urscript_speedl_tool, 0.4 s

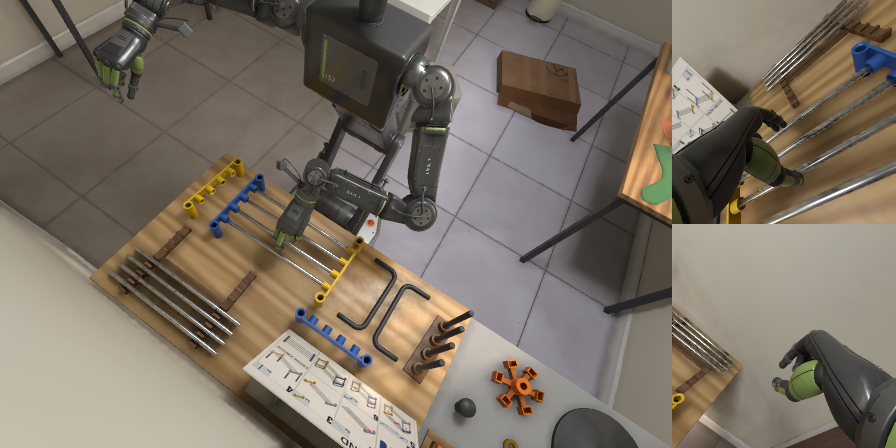R -421 634 632, -23 91 -35, -35 -42 -84, 7, tips 15 31 125, 16 63 125, 6 43 74, -10 40 66, -22 39 59. L -33 940 446, 2 100 -2, 55 0 83, 79, tips 15 -2 125, 23 -94 126, 6 -97 125, -10 -40 66, -21 -39 60. Base. Camera 1037, 10 89 45, 99 -11 0

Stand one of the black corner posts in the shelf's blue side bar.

speedl(in_tool([0.001, 0.000, 0.000, 0.00, 0.00, 0.00]), a=5) # right
rq_move(237) # right
set_thumb([0.000, 0.000, 0.000]) # right
set_index([0.000, 0.000, 0.000]) # right
set_middle([0.000, 0.000, 0.000]) # right
set_ring([0.000, 0.000, 0.000]) # right
set_little([0.000, 0.000, 0.000]) # right
speedl(in_tool([-0.184, -0.088, -0.042, 0.01, 0.01, -0.12]), a=5) # left
rq_move(138) # left
set_thumb([0.000, -0.038, -0.001]) # left
set_index([0.000, 0.038, 0.000]) # left
set_middle([0.000, 0.042, 0.000]) # left
set_ring([0.000, 0.000, 0.000]) # left
set_little([0.000, 0.000, 0.000]) # left
set_base([0.000, 0.000, 0.000])
